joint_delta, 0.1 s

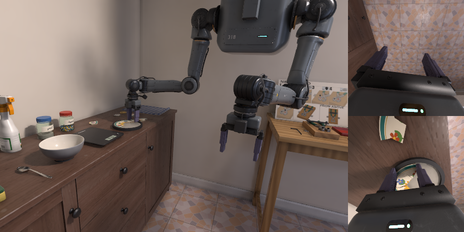R joints 2 1 75 90 -49 -92 -22, 203 -593 832, 0 0 -100, 8 100 0, 52. L joints 8 -3 -19 94 -1 -103 21, 454 96 909, 0 0 -100, 0 100 0, 94. Torso joints 556. Base. Camera 1053 193 1171, -84 -48 -26, -51 86 5

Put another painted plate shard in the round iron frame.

R501502501497498500496510 B500500500
